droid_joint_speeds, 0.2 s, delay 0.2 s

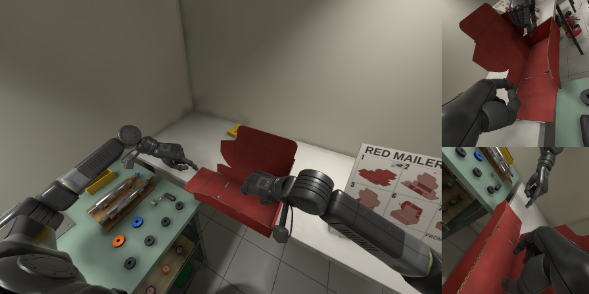R joints 59 24 -67 116 49 -66 -4, 413 57 921, 32 4 -95, 17 98 10, 28, tips 15 17 125, 15 77 126, 6 43 74, -10 40 66, -22 39 59. L joints 18 61 -9 94 104 -70 -63, 446 356 899, 17 -17 -97, -40 89 -23, 0, tips 32 -78 94, 29 -110 121, 6 -40 64, -10 -37 59, -22 -37 54. Torso joints 291. Base. Head 22 38. Camera 92 35 1391, 70 30 -64, 38 -93 -1

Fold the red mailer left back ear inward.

[-0.20, -0.01, -0.10, -0.37, -0.11, 0.38, -0.25, 0.70, 0.000, 0.000, 0.000, 0.000, 0.000, 0.000, 0.000, 0.000, 0.000, 0.000, 0.000, 0.000, 0.000, 0.000, 0.000, 0.81, -0.58, -0.39, -1.15, -0.19, -0.45, -0.44, 1.00, 0.000, 0.000, 0.000, 0.000, 0.000, 0.000, 0.000, 0.000, 0.000, 0.000, 0.000, 0.000, 0.000, 0.000, 0.000, 0.000, 0.000, 0.000, 0.00, 0.00, 0.00]
